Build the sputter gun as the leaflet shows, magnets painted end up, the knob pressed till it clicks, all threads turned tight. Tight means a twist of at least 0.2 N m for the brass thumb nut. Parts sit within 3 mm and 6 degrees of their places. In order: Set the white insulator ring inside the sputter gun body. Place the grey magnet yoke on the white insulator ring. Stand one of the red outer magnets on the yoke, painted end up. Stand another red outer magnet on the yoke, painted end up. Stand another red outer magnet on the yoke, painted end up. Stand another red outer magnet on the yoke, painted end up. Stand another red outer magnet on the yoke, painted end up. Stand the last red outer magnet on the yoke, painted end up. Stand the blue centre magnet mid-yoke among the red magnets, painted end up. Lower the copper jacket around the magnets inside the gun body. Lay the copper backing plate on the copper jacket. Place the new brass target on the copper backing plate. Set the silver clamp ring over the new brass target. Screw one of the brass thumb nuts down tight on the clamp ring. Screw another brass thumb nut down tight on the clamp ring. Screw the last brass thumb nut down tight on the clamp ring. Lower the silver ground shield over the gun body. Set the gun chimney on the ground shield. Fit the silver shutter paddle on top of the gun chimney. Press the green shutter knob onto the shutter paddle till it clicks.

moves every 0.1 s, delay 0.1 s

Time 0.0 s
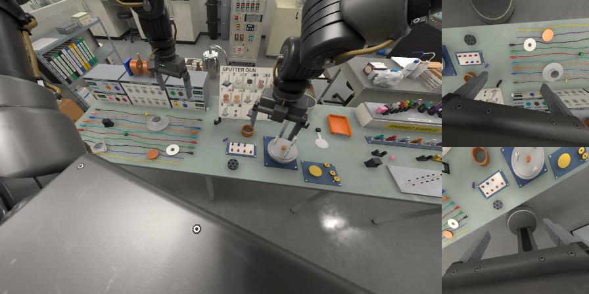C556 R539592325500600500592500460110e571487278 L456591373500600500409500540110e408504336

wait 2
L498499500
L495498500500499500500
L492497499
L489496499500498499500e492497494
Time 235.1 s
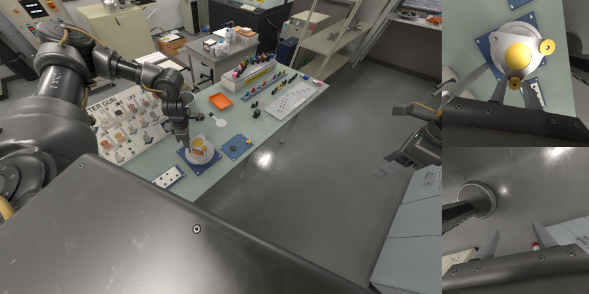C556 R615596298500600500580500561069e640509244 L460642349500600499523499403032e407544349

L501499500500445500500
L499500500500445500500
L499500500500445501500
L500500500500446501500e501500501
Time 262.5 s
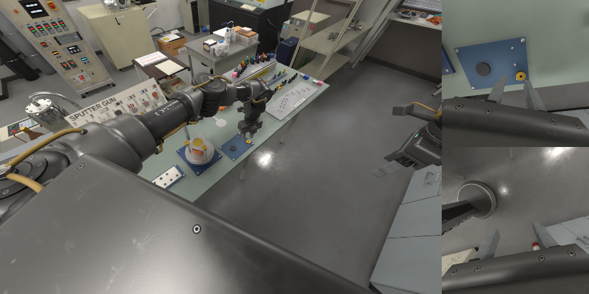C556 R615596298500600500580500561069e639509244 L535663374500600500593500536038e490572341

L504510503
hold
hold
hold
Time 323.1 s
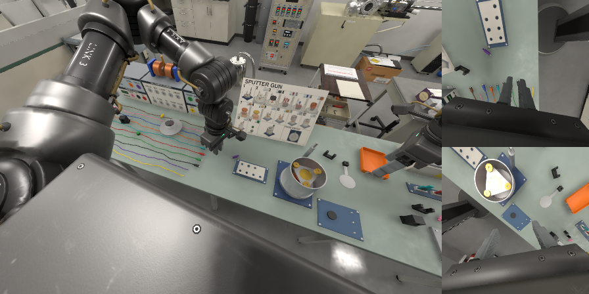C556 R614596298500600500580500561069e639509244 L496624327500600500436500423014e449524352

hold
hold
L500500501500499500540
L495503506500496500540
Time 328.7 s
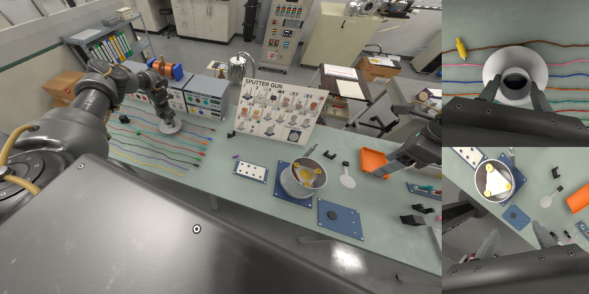C556 R615596298500600500580500561069e639508244 L421668404500600500583500444059e414566350

L507463493500501500500
L513466489
L520466483500503500500
L527465478499504500500
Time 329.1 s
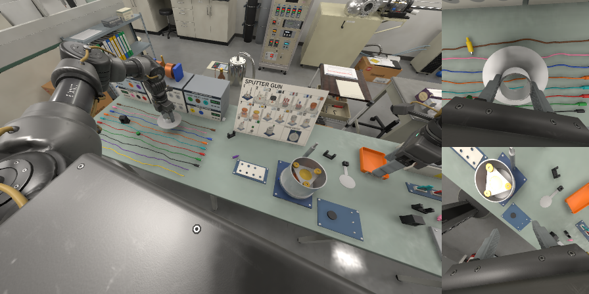C556 R615596298500600500580500561069e639509244 L425653401500600500582501443059e407555349

L531463474499505500500
L532462472500505500500
L533461472500505500500
L533461472499505500500
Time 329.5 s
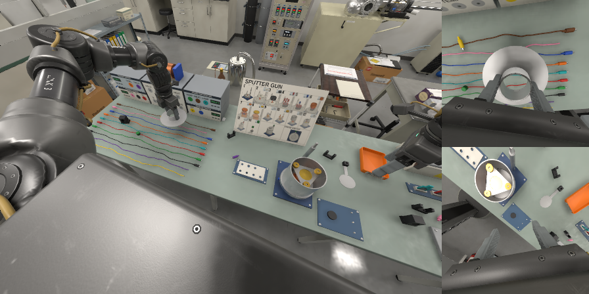C556 R615596298500600500580500561069e639509244 L436639391499600500579501438059e402545347

L533462472499505500500e506473499
L534462472499505500500e510468499
L533462472499504500500e514466499
L534461471499504500500e515465498
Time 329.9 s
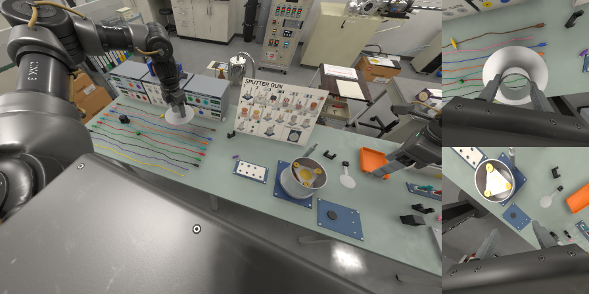C556 R615596298500600500580500561069e639508244 L451621378499600500573501432059e404534346

L533461472499505500500e516467497
L533461472500505500500e519464495
L531464474499504500500e519467495
L528468477499504500500e518473496
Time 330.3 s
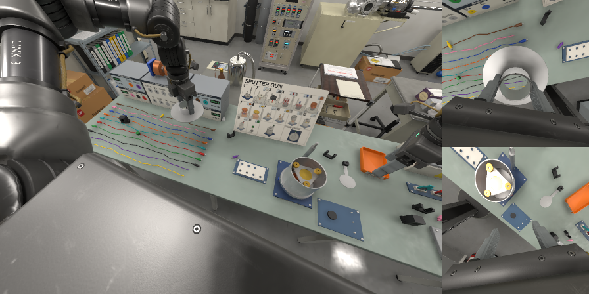C556 R615596298500600500580500561069e639508244 L465605367499600501569501427059e410520345

L522475482e514482497
L515483488500502500500e510488497
L507491494e505494498
Le502497499
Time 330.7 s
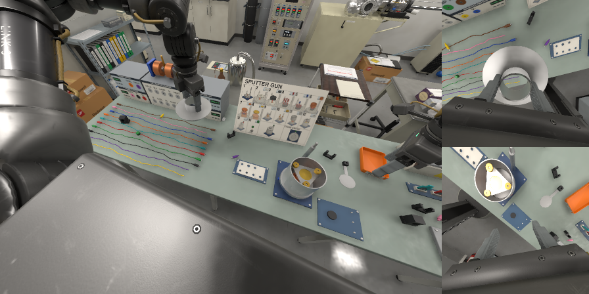C556 R614596298500600500580500561069e639508244 L473596361499600500566501425059e416511343

hold
L500499500
B500500499
L501499499 B500500491
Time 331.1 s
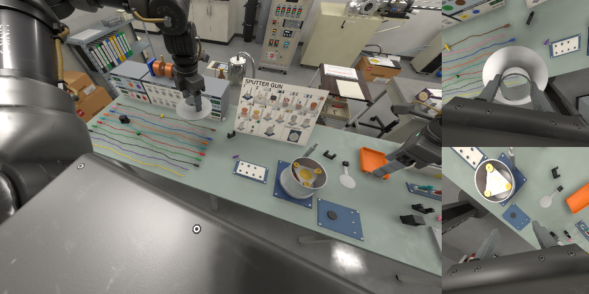C556 R615596298500600500580500561069e639508244 L473596360499600500566500425059e417511343

B500500476
R501500499 B500500459
R503500498 L503499499 B500500446
L504498499 B500500437
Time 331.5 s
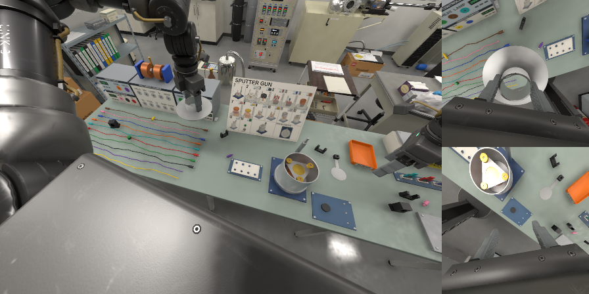C556 R615595298500600500580500561069e640508244 L473596360500600500566500425059e418511343

R502501497 L503498499500501500500 B500500432
R500500498 B500500432
B500500436
B500500447
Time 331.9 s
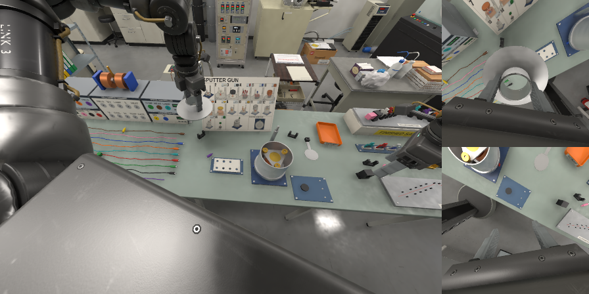C556 R615596297500600500580500561069e639509244 L474596361499600500565500424059e417511343

B500500459
B500500475
R498500501 L498500500
R497499502 L497500500500499500500
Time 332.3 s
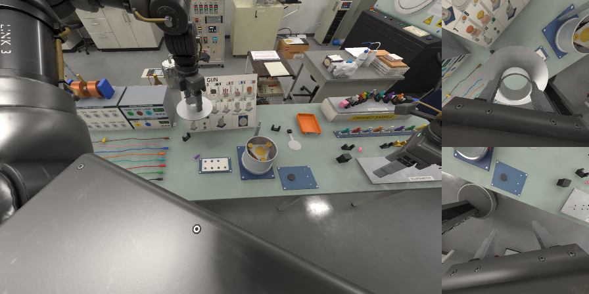C556 R615596298500600500580500561069e639509244 L473596361499600500565500424059e416511343

hold
L498499500
hold
R502501499
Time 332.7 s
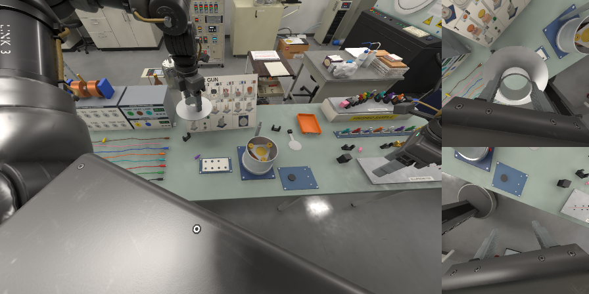C556 R615595298500600500580500561069e639508244 L473596360500600500566500425059e417511343

hold
hold
hold
L507503497500504500500
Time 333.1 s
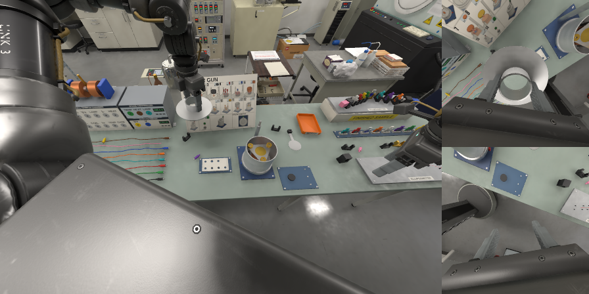C556 R614596298500600500580500561069e639509244 L473596360499600500566500425059e417511343

L518507494500508500500
L530512491500514500500
L540516489500518500500
L546519487500521500500
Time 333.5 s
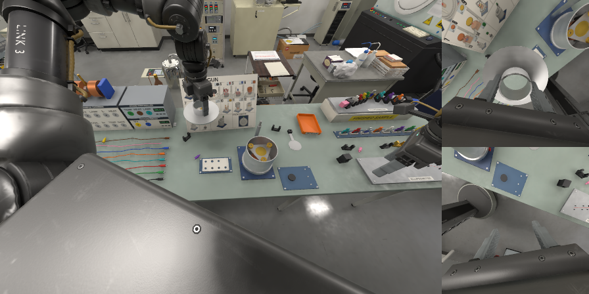C556 R615596298500600500580500561069e639509244 L482600358499600500554500416059e423512345

L548520486500523499500
L548520486500523499500e550507505
L548521485500523499500e552508502
L549521485500523499500
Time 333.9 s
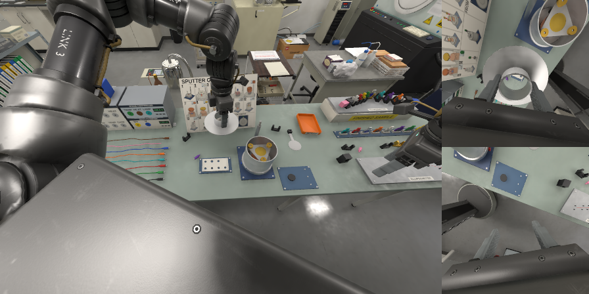C556 R615596298500600500580500561069e639509244 L502609352499600500524500403059e443515349

L549520485500523499500
L549520485500523500500
L549521485500523500500
L548520486500523500500
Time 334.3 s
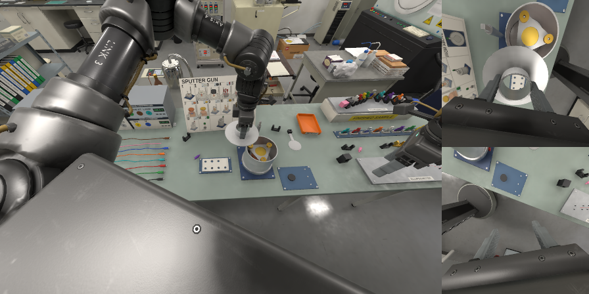C556 R614596298500600500580500561069e639509244 L523618346499600500490500401059e465521349

L545519487501522499500
L537516489501519499500
L527513491500515499500
L516512495500509499500
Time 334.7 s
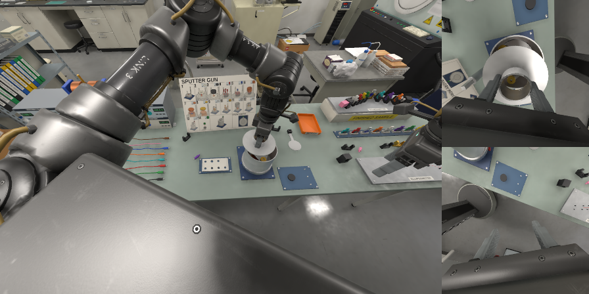C556 R614596298500600500580500561069e639509244 L539625342500600500463500407059e484527343

L508513498
L503508499500500500500
hold
L499499500
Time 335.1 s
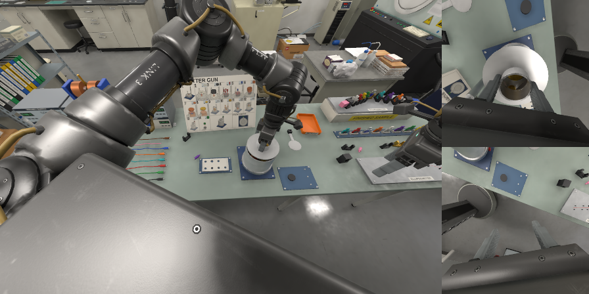C556 R615596298500600500580500561069e639509244 L545630340500600500456500410059e490531341

hold
hold
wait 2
L500500500
L500502499
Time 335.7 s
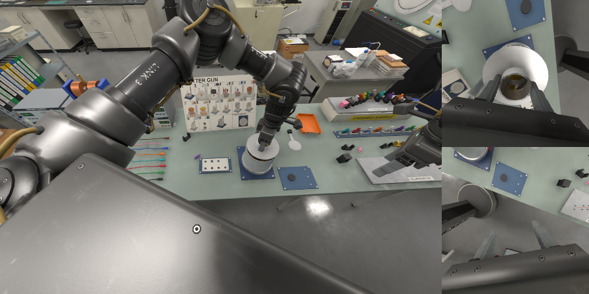C556 R615596298500600500580500561069e639509244 L544630341500600500456500410059e490531341

L500504499
L500504499
L500504500
L500503500
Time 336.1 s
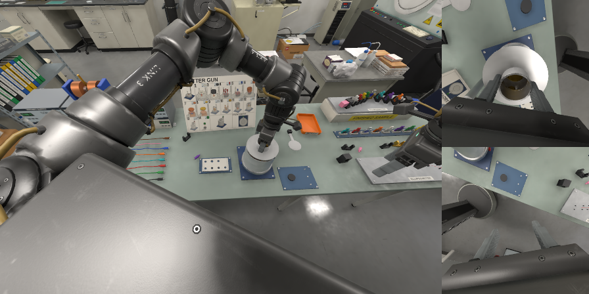C556 R614596298500600500580500561069e639509244 L544632340500600500456500410059e490532342

L500503500
L500503500
L500503500
L500502500
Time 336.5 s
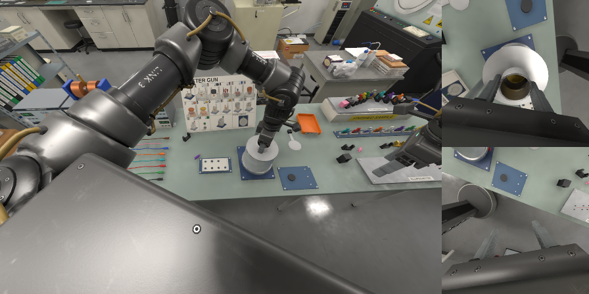C556 R614596298500600500580500561069e639509244 L545634341500600500456500410059e491533342

L499501500
hold
hold
L500500500
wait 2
L500501499500500500511
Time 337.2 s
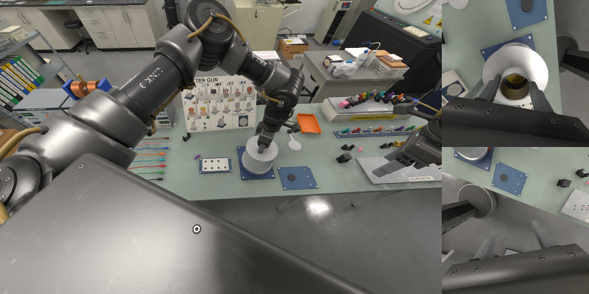C556 R615596298500600500580500561069e639509244 L545635341500600500456500410059e491534342

L500500499
hold
L500500500
hold
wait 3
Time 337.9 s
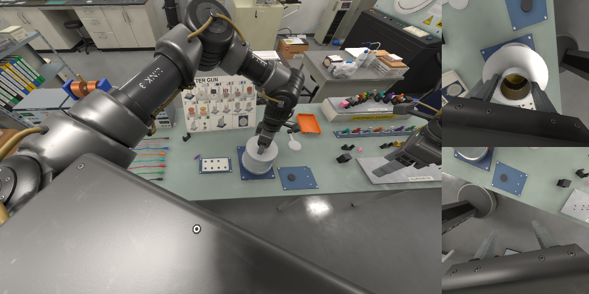C556 R615596298500600500580500561069e639509244 L545635341500600500456500410067e491534342

hold
hold
L500491500
L499482500e496483498
L495475501
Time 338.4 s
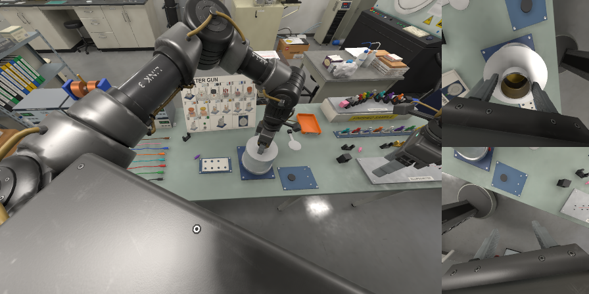C556 R614596298500600500580500561069e639509244 L545632341500600500456500410070e491533342

L489473502
L478475506
L467480510500499500500
L458482513500498500500
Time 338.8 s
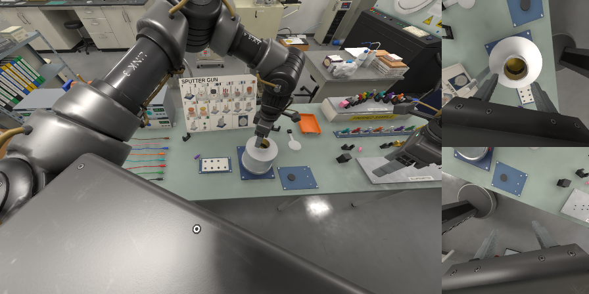C556 R614596298500600500580500561069e639509245 L538622342500600500456500410070e485524343

L454482514500498500500
L452481514500498500500
L453481513
L453481513499499500500
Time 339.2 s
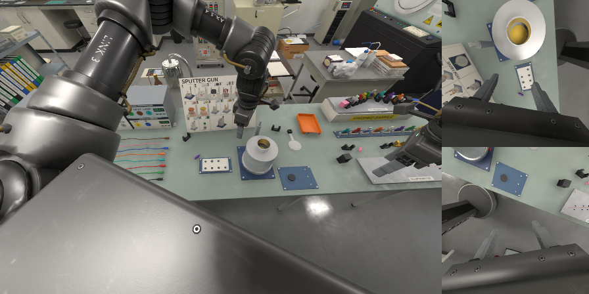C556 R615596298500600500580500561069e639509244 L519614348501600501459501409070e466517347

L453481513499498500500e453484500
L452481514500498501500
L453482514500498501500
L453482514500498500500
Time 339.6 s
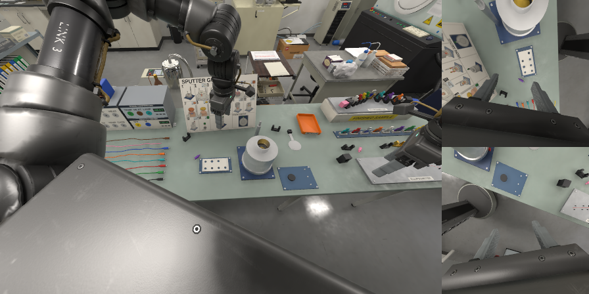C556 R615596298500600500580500561069e639509244 L502607353501600500460501408070e445511347

L453481513500498500500
L456482512
L462485511500499501500
L472489509
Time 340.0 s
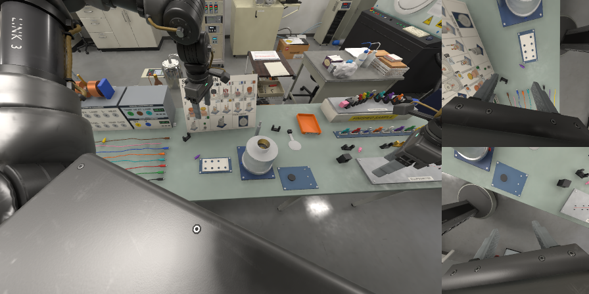C556 R615596298500600500580500561069e639509244 L480599358501600500463501407070e425508344

L482492506e485495493
L491496503
L497499501500499500500
hold
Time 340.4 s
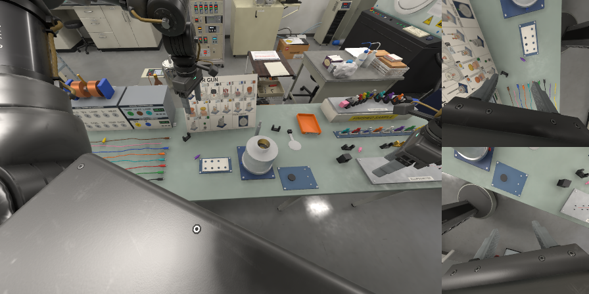C556 R615596298500600500580500561069e639509244 L473596361500600500463500407070e417506341

L501500500500500500500
B500500501
B501500507
B504500517
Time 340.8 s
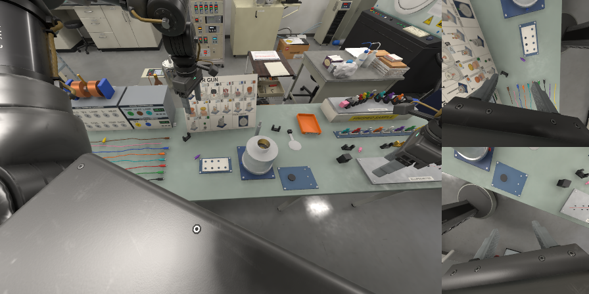C556 R615596298500600500580500561069e639509244 L473596361501600500464500407070e418506341

B506500531
R498500503 L498501502 B508500543
L497501502 B511501554
B513501562
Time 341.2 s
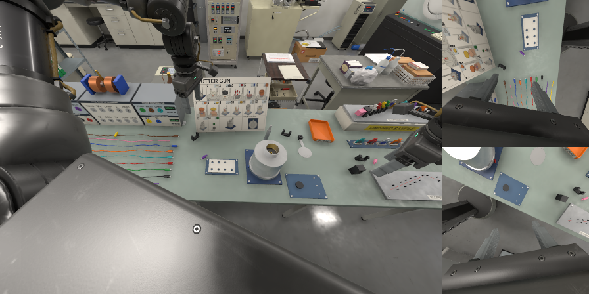C556 R614596298500600500580500561069e639509241 L473596361500600500464500407070e419506343

L498500500 B513501568
L499500499 B514501573
B515501577
R499499500 B516501577
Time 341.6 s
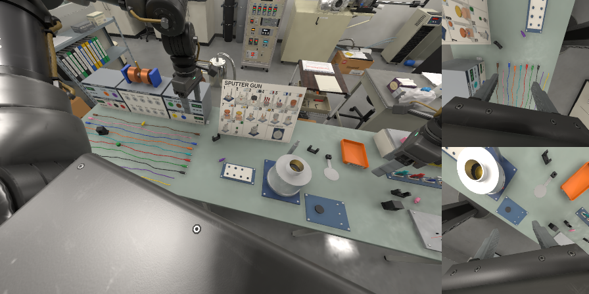C556 R614596298500600500580500561069e639509245 L472596360500600500464500407070e417506341

B515501576
B514501571
B513501566
B512501558
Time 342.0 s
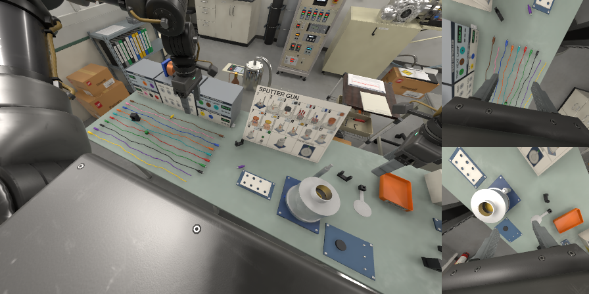C556 R614596298500600500580500561069e639508244 L472596360501600500464500407070e417506340

B510501548
R501500498 L501499499 B507500537
B505500525
L502499499 B502500512
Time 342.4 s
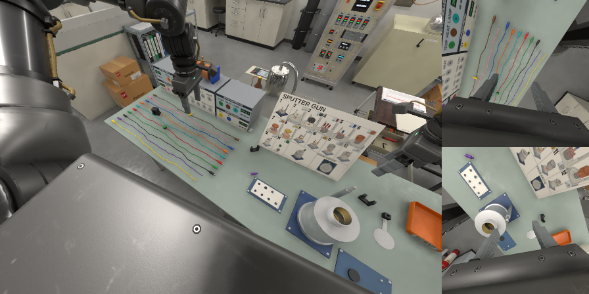C556 R614596298500600500580500561069e639508243 L473596360501600500464500407070e418506341

R502500497
hold
L501499499
hold
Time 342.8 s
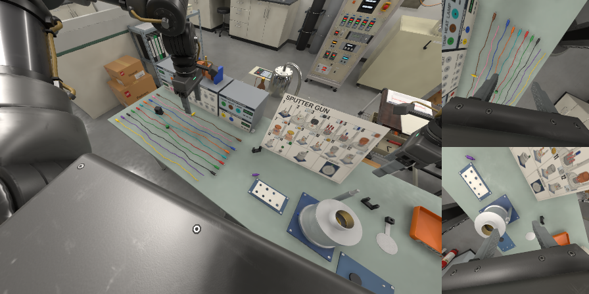C556 R615596298500600500580500561069e639509245 L473596361501600500464500407070e417506341

hold
hold
hold
hold
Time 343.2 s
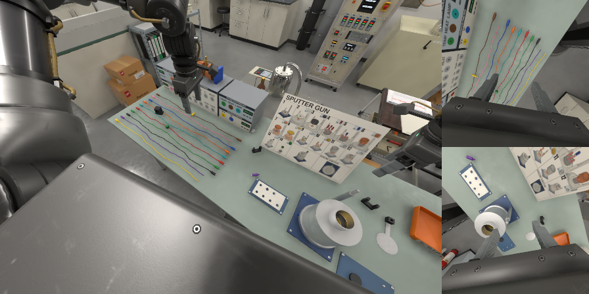C556 R615596298500600500580500561069e639509244 L473596361501600500464500407070e417506341

R506506497500499500469
R513514495500498500500
R521524492500496500500
R528531489500495500500
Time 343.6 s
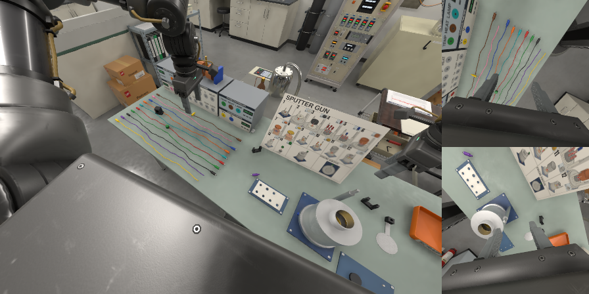C556 R618600297500600500578500562050e641511243 L473596361501600500464500407070e418506341

R533536486500495500500
R536538485500494500500
R536539486501494500500e516531483
R536539486500494500500e514531485
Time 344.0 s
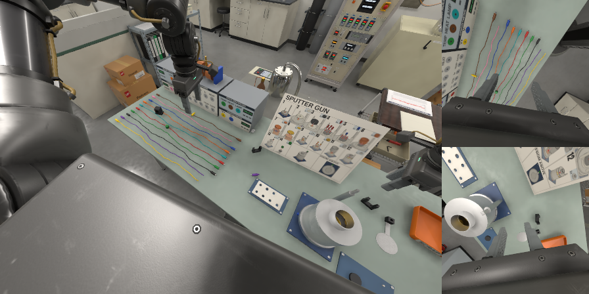C556 R632615291500600500573500569038e647521238 L473596361501600500464500407070e417506341

R535539486500494500500e513533484
R536539486500494499500e511534486
R537540486501494499500e509532486
R536539486501494500500e507529487
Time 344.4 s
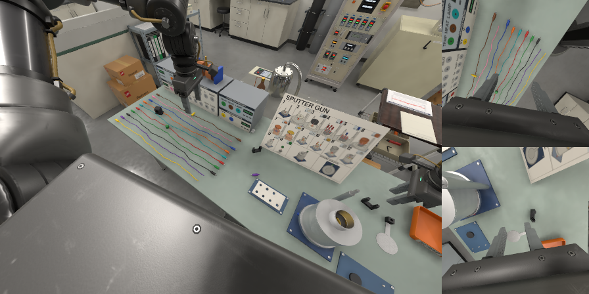C556 R645630286500600500567501574038e653535232 L473596361501600500464500407070e417506341

R536539485500494500500e506531488
R536539486500494499500e505530491
R536539486501494499500e502524496
R535538487501494500500e500520501 Le500500500
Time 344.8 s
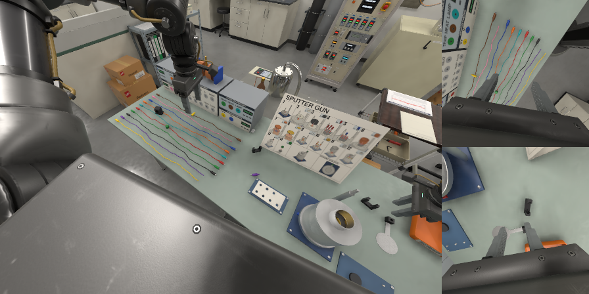C556 R661647281500600500560501580038e655548228 L473596361501600500464500407070e417506341

R533537488500494500500e498520506
R528532490500494499500e498524504
R519524494e498520503
R509520496
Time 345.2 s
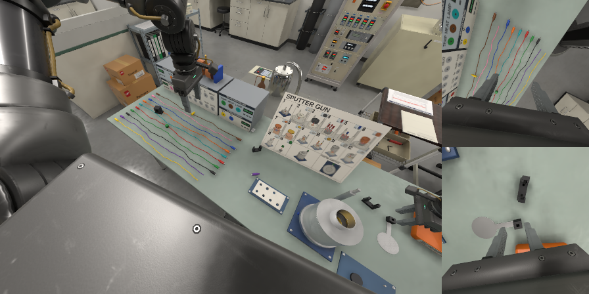C556 R676662275500600500553500585038e655556229 L473595361501600500464500407070e417506340

R502512499
hold
hold
R500500500
